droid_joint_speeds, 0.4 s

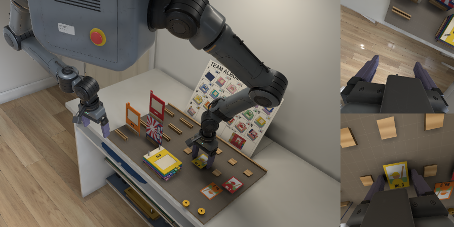R joints 23 53 -82 88 -36 -32 130, 256 -325 27, 0 0 -100, -43 -90 0, 72. L joints 24 38 -114 124 12 -82 85, 93 84 165, 17 -3 -99, -22 -98 0, 94. Torso joints 719. Base. Camera -803 -502 1053, 76 24 -60, 36 -93 8

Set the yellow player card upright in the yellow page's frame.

[0.00, 0.00, 0.00, 0.00, 0.00, 0.00, 0.00, 0.52, 0.00, 0.00, 0.00, 0.00, 0.00, 0.00, 0.00, 0.00, 0.000, 0.000, 0.000, 0.000]
